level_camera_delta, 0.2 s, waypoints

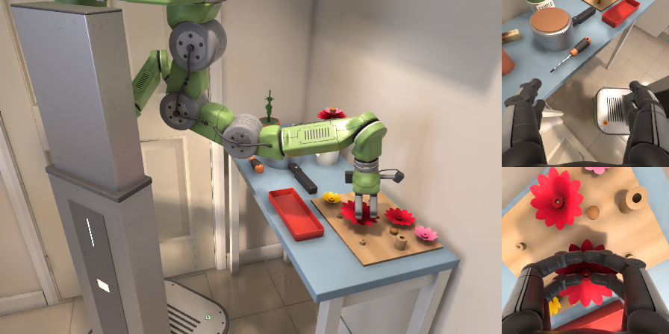R 328 595 829, 17 99 2, -26 7 -96, 0, tips 18 -8 131, 18 5 131, -18 14 130, -18 -13 130. L -179 494 1269, 58 73 -36, -50 -2 -86, 126, tips 18 74 147, 18 -74 147, -18 -74 147, -18 74 147. Base. Camera 644, 1 48 88, 100 -2 0

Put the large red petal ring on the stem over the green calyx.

R500485500500500500500t500501499i500497498m500497499r500503499 L500500500 B500500500
